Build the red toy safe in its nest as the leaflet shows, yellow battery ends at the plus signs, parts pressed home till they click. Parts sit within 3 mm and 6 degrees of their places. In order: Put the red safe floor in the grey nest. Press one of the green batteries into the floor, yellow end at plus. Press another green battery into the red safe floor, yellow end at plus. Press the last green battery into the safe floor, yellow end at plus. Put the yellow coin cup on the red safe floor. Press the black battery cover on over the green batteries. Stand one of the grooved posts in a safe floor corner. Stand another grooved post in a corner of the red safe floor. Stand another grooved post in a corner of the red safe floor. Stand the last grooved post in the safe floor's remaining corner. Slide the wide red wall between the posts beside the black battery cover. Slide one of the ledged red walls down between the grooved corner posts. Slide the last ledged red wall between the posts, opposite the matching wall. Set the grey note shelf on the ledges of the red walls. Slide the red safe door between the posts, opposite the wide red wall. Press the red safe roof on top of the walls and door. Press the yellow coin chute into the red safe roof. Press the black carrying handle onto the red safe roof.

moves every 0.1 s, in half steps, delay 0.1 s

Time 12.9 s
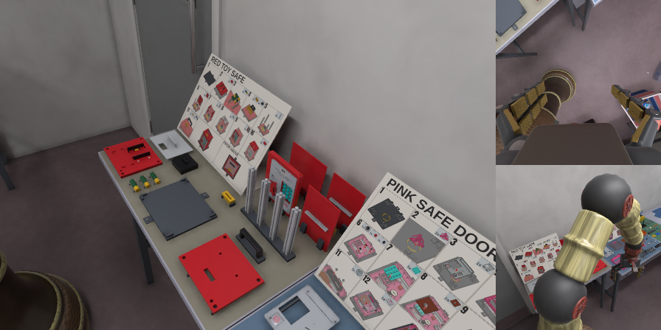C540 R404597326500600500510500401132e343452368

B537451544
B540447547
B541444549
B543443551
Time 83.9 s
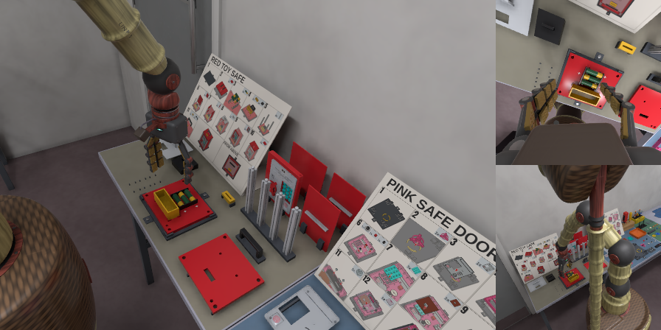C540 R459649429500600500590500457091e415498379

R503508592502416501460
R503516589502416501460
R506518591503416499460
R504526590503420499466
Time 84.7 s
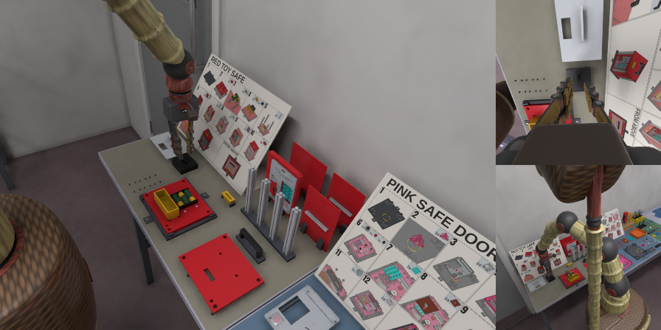C540 R461660464499600499581501558026e421513403

hold
hold
hold
R501508498
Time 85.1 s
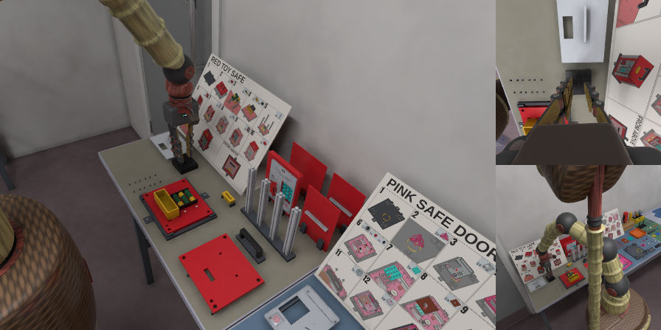C540 R461662464500600500580500560026e422515404

R501516498500498500500
R499518497
R499512497
R498506496
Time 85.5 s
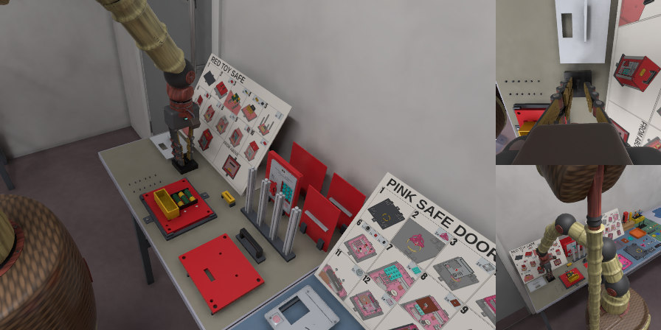C540 R461665464500600499579501561026e423517405

hold
R499496497
R499496497503500499474
hold
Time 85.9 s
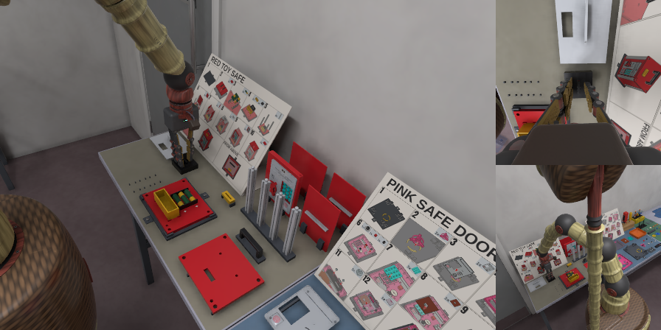C540 R461666464500600500579500561026e423518406

R499496497500500500500
hold
hold
hold
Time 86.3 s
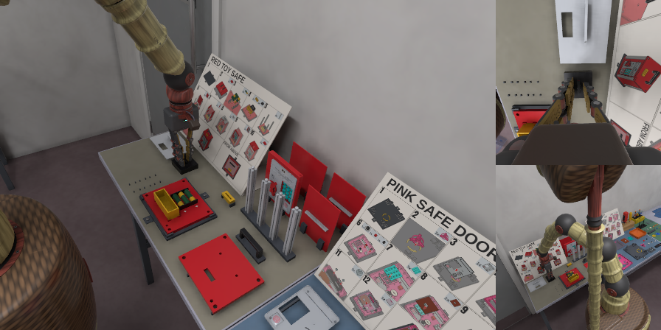C540 R461666464500600500579500561016e423518406

hold
hold
hold
hold
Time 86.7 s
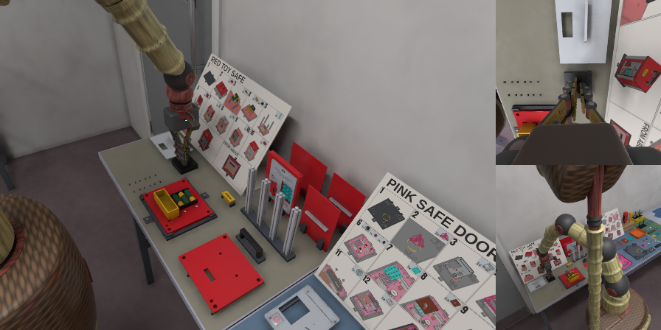C540 R461666464500600500579500561005e423518406

hold
hold
hold
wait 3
R498472492
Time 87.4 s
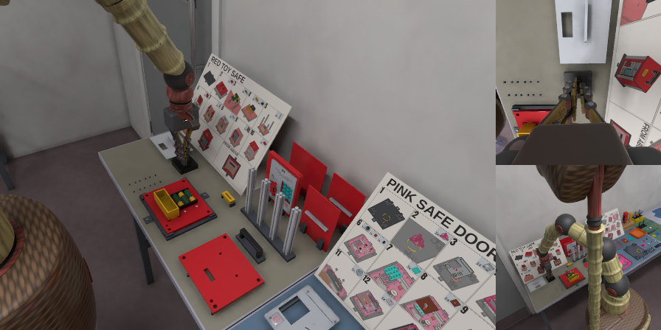C540 R461666464500600500579500561005e423518406

R502448482502500501500
R509438458502502504500
R515446428
R520460410501502506500
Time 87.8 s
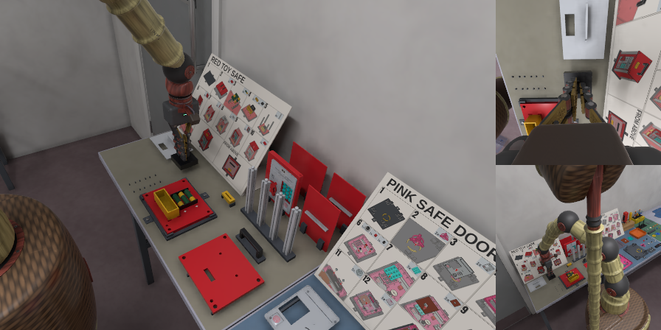C540 R462657458499600501580500560005e422509397

R521472401500502507500
R518484394498504506500
R516488395498504506500
R509494397
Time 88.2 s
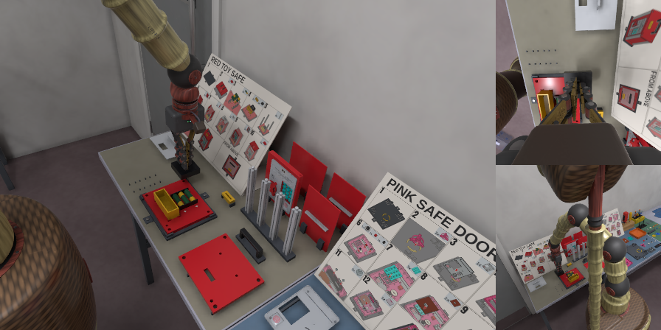C540 R466652440495600502581503559005e423504387

R507502408498500503500
R503516435498500503500
R502526465
R502520487
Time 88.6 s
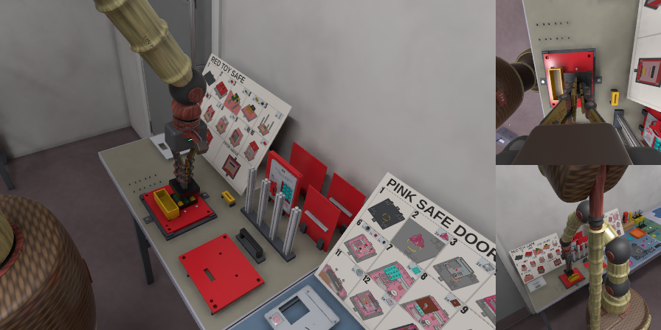C540 R468653422492600502581505558005e424502378

hold
hold
hold
R498500496
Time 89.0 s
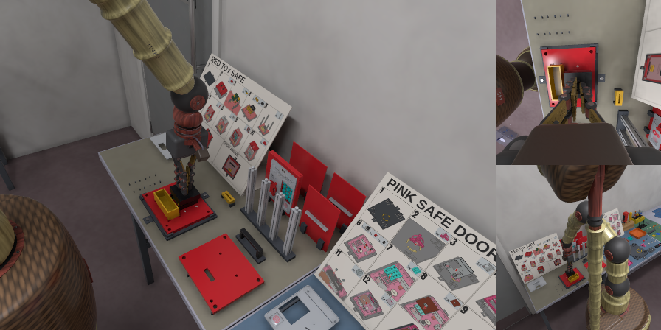C540 R468656421492600501581506558005e426503379

R499504497
R499506497
R499504497
R497502498
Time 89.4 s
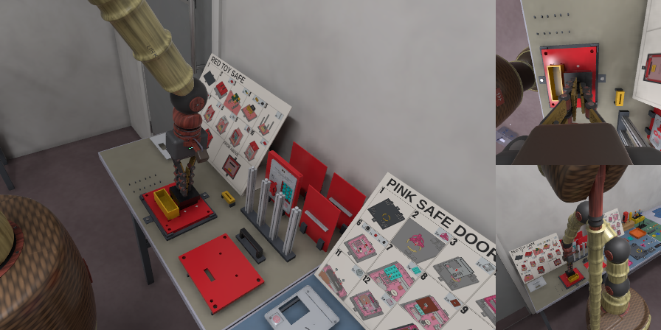C540 R468657421491600501581506558005e426504379

R494500498
R491500499499500494500
R494502498498500492500
R494504498498500489500
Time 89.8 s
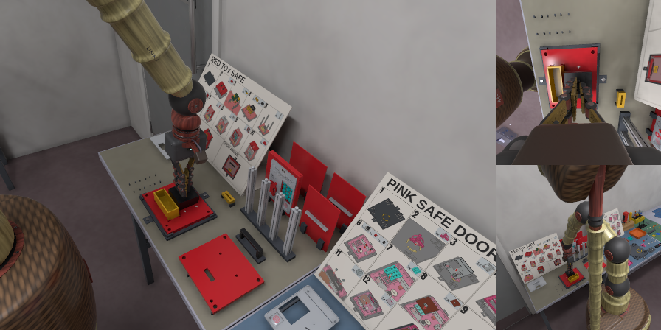C540 R467658421493600501581505558005e425504380

R497506498498500489500
hold
hold
R499496497
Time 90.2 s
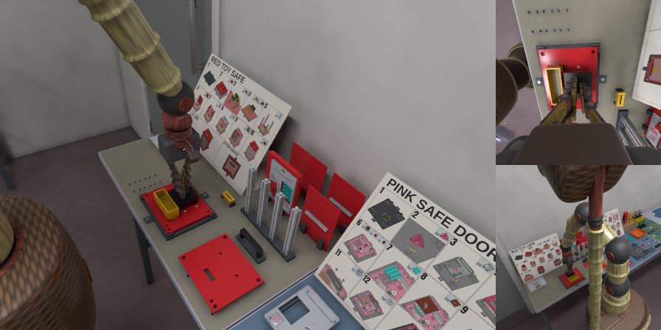C540 R466660421500600500581500558005e423504381

hold
R499498497
R499502497
R499508497
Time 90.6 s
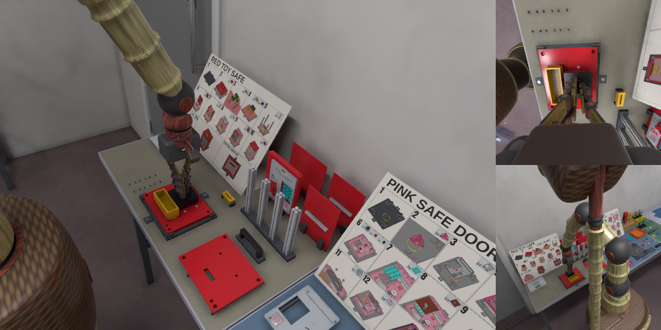C540 R466660421500600500581500558005e423504381

R499514497
R499518497
R499518497
R498518496
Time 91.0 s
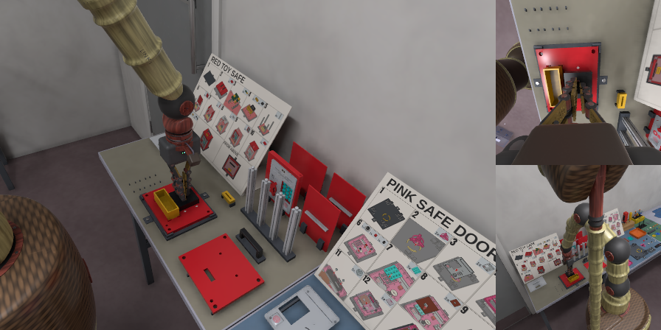C540 R467662421500600500581500558005e425505382

R498518496
hold
hold
R498508496
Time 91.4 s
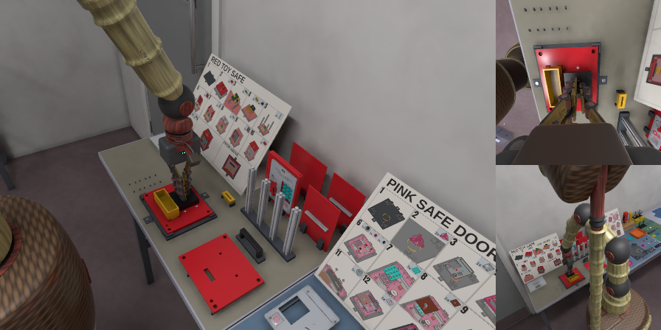C540 R467662421500600500581500558005e425506382

R498500496
R498496496
R498492496
hold
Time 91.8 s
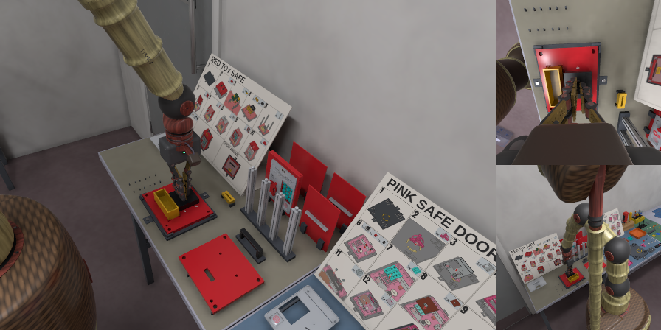C540 R467662421500600500581500558005e424505382

R498492496
hold
hold
hold
R498498496
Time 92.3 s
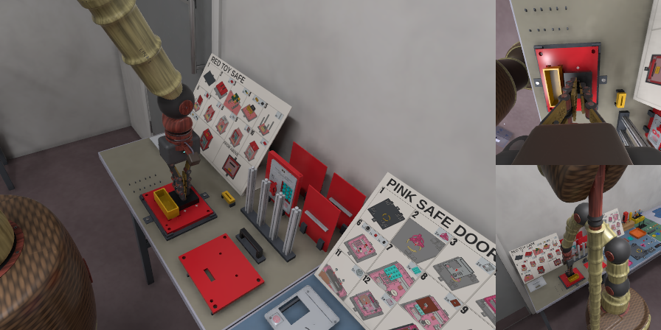C540 R467661421500600500581500558005e424505381

R498500496500500500512
hold
hold
hold
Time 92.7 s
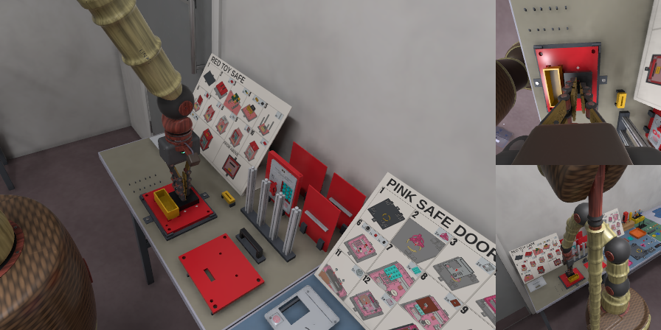C540 R466662421500600500581500558008e424505381

hold
R501498498
hold
hold
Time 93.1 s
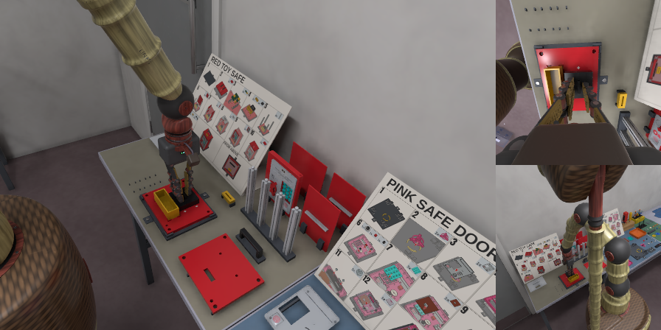C540 R466662421500600500581500558018e424505381

hold
R502470497500500500518
R510442492
R531422480
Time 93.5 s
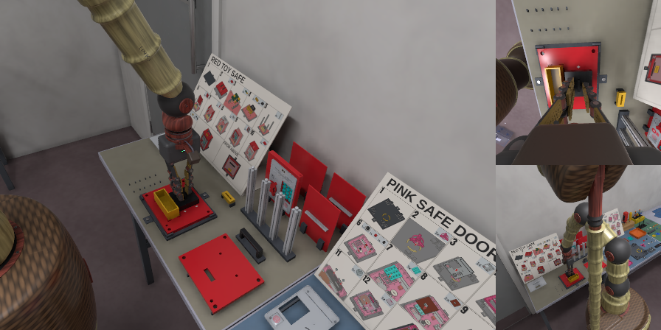C540 R467658421500600500581500558018e423504381

R552420465
R572426454
R581436451
R586446447
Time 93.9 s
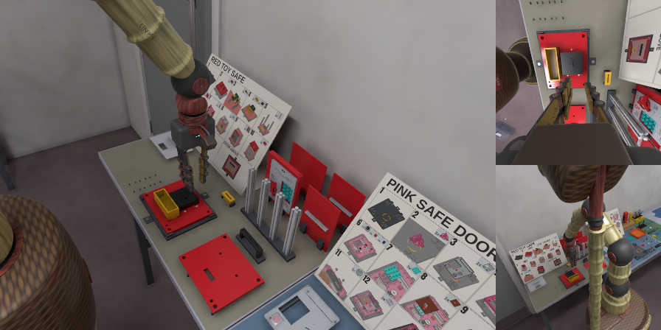C540 R478643414500600500581500558032e421497372

R587450446
R587448443
R585448442
R582446440
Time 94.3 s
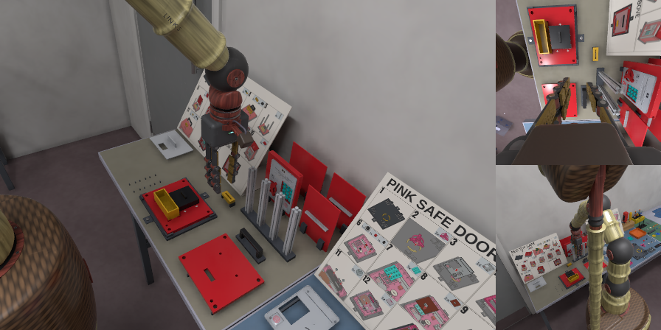C540 R496632403500600500581500558036e425495366

R581446441
R587456446
R595472448
R600488449500502500500
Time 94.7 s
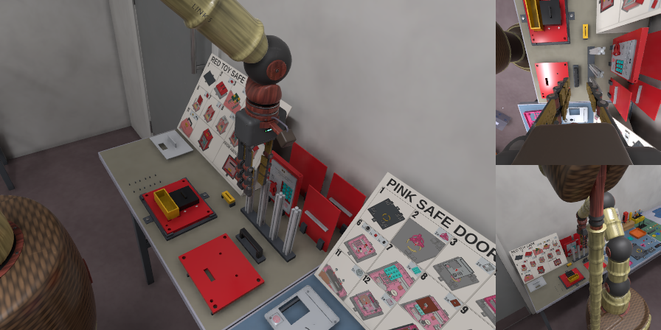C540 R514623391500600500581500558036e431495361

R599496454
R582508461
R558520472
R529534486
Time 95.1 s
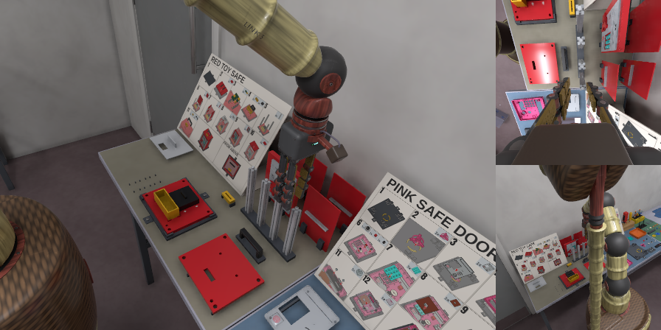C540 R534624382498600501582501557036e444502359

R507538497
R496526502
hold
hold
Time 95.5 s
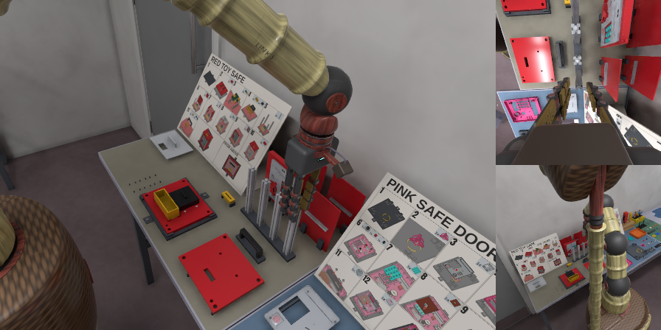C540 R536630381499600500582500557036e449506359

R496498499
R497500501
R497510501
R496520502498498499500
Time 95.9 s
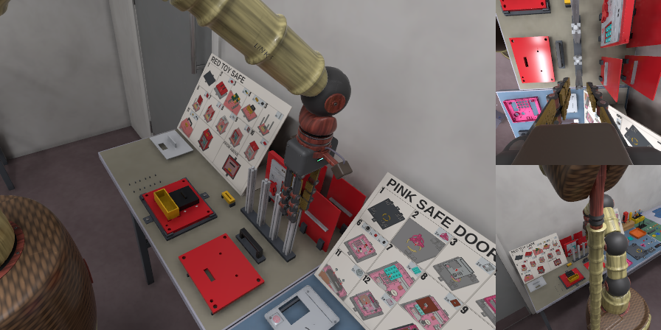C540 R536631381500600500582500557036e449506359

R496526502
R497522501
R497512501
hold
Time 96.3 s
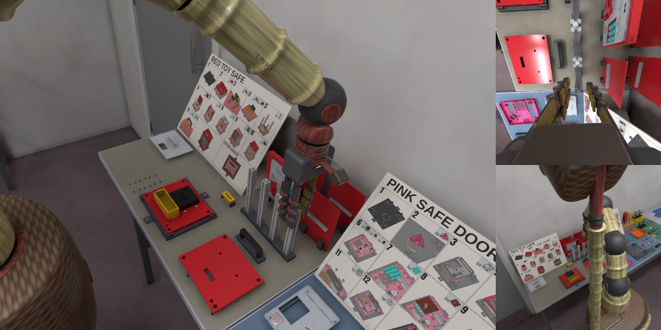C540 R536636381500600500581501558036e451508360

hold
R498494499501500498464
hold
hold
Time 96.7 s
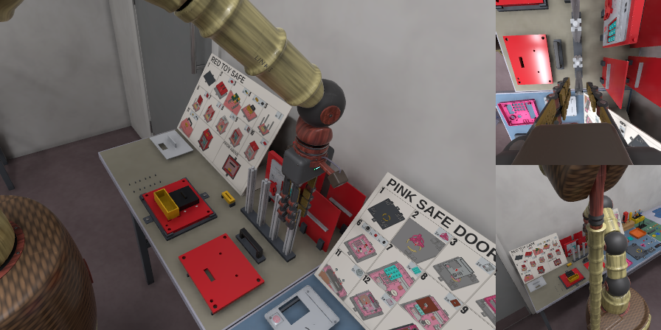C540 R536636381500600500581500558036e451508359

hold
hold
hold
hold
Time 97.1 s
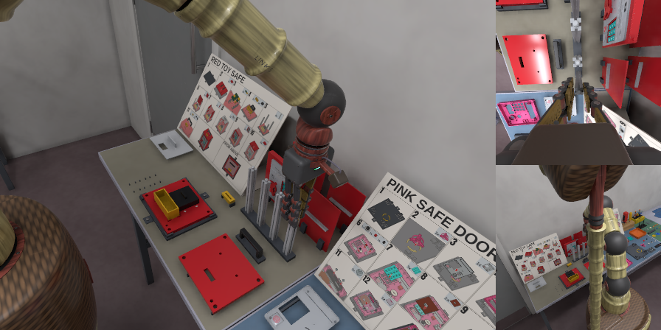C540 R536636381500600500581500558016e451508359

hold
hold
hold
hold
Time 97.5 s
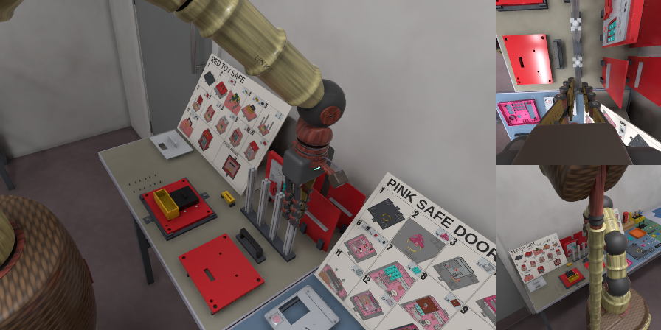C540 R536636381500600500581500558015e451508359

hold
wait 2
R495496504
hold
hold
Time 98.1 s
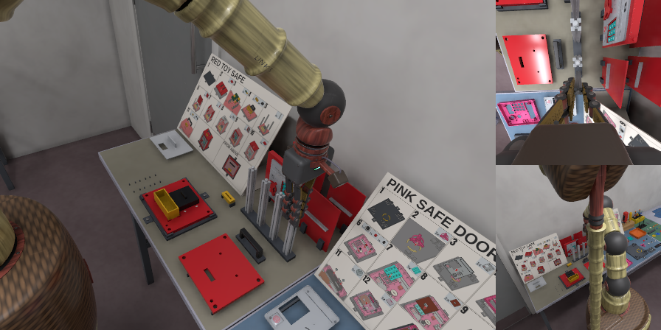C540 R536636381500600500581500558015e451508360

hold
R497474501
R493450500
R474432499
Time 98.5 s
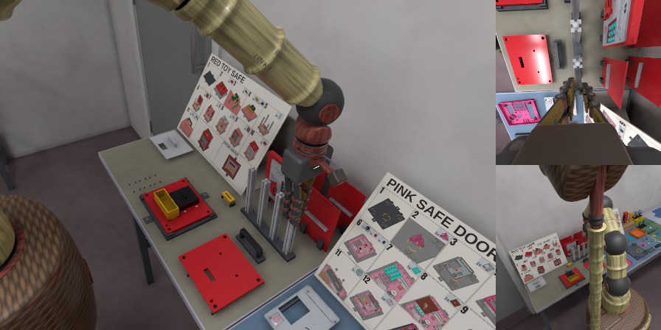C540 R536635382501600500581500558015e450507360

R450434500
R421446507
R399460517
R392474528
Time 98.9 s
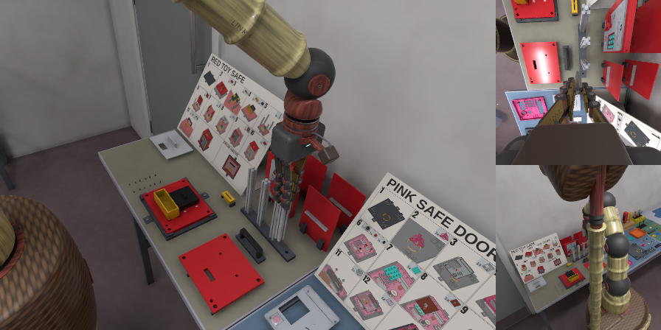C540 R527622382501600500581499558015e439498358

R395482538
R395490545
R399494550
R401496554
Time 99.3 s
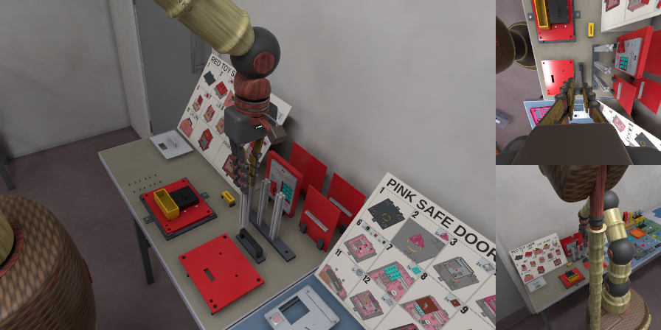C540 R505619389502600500581499558015e423491358

R400496555
R400496558
R402498559
R405500559
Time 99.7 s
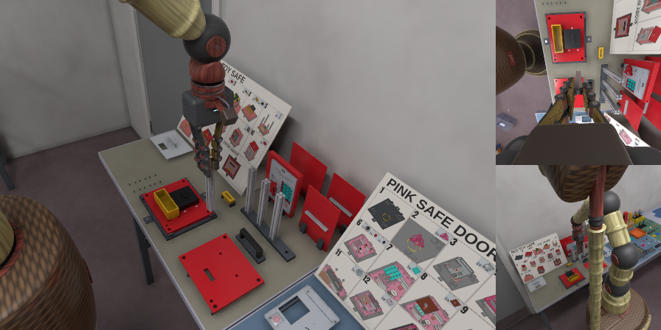C540 R482618402502600500581499558015e407486359

R405500559
R405500559502500504500
R403500558
R401500554
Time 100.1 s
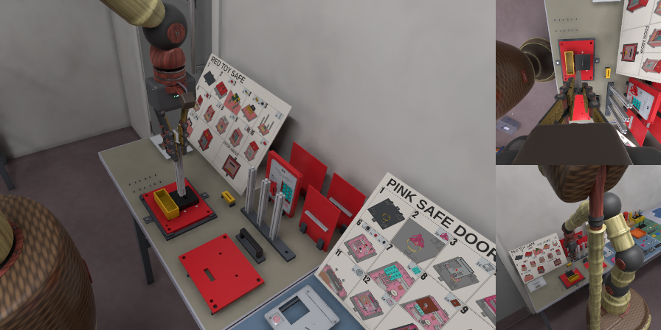C540 R464619413501600500582499558015e401485359

R403504548
R414518534
R432534522
R460546509
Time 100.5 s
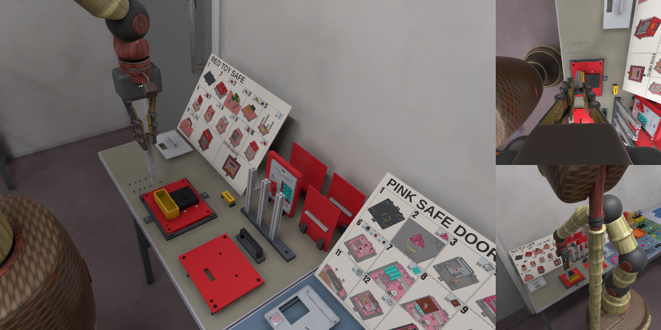C540 R444621423501600500581499558015e395485360

R483548503
R496532499
R498510499500502500500
hold
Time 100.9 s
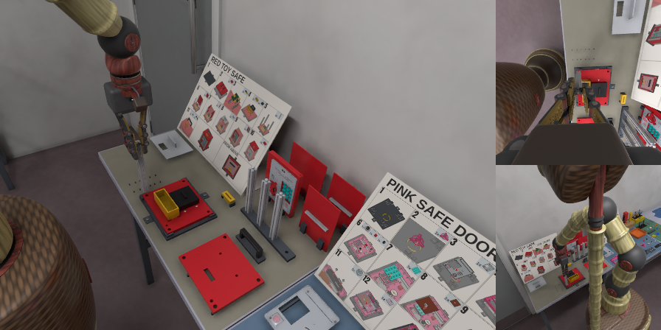C540 R439630425500600500581500558015e397487364

hold
hold
hold
R502498497
